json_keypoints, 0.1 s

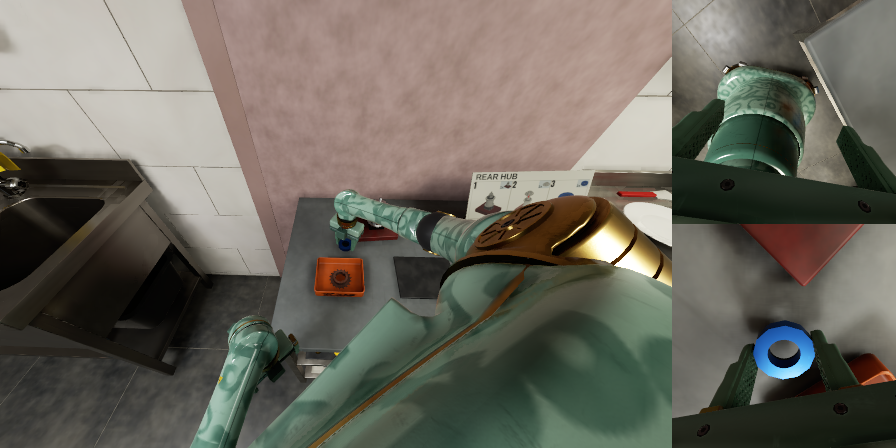R 446 -438 28, 1 0 -100, -96 -28 -1, 51. L 284 -28 44, 0 0 -100, 0 -100 0, 110. Base. Camera 94 -55 695, 50 -47 -73, -69 -73 0
{"right": {"points": [445.8, -438.1, 147.8, 480.7, -427.8, 28.0, 412.2, -448.0, 27.6]}, "left": {"points": [284.1, -27.8, 163.7, 284.0, -92.7, 43.7, 284.0, 37.3, 43.8]}, "base": [0.0, 0.0, 0.000]}

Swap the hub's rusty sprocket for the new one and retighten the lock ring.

{"right": {"points": [446.3, -439.9, 191.3, 475.3, -429.1, 71.4, 417.1, -448.6, 71.3]}, "left": {"points": [283.8, -27.7, 163.9, 283.7, -92.7, 43.8, 283.7, 37.3, 43.9]}, "base": [0.0, -0.2, 0.000]}
